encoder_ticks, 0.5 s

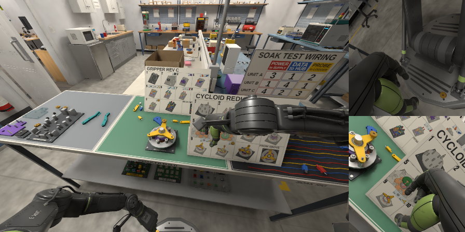R joints 95 49 -78 139 67 -93 81, 379 -131 1052, 0 0 -100, 99 11 0, 25, tips 15 19 124, 15 75 125, 7 44 74, -10 40 66, -21 39 59. L joints 34 35 -106 76 102 -29 -101, 188 134 526, 1 0 -100, 50 87 1, 23, tips 15 -20 124, 15 -74 125, 6 -43 74, -10 -40 66, -21 -39 60. Torso joints 424. Base. Head 0 41. Camera 106 0 1401, 75 0 -66, 0 -100 0
3124,2609,1158,3629,2806,993,2967,25,15,19,124,15,75,125,7,44,74,-10,40,66,-21,39,59,2432,2446,846,2913,3209,1721,896,23,15,-20,124,15,-74,125,6,-43,74,-10,-40,66,-21,-39,60,424,0,0,2048,2049,2518

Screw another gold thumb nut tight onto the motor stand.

3157,2603,1190,3611,2861,974,2952,25,15,20,124,15,75,126,7,44,73,-10,40,66,-21,39,59,2440,2448,836,2920,3211,1726,901,23,15,-20,124,14,-73,125,6,-43,74,-10,-40,66,-21,-39,60,400,0,0,2048,2050,2517
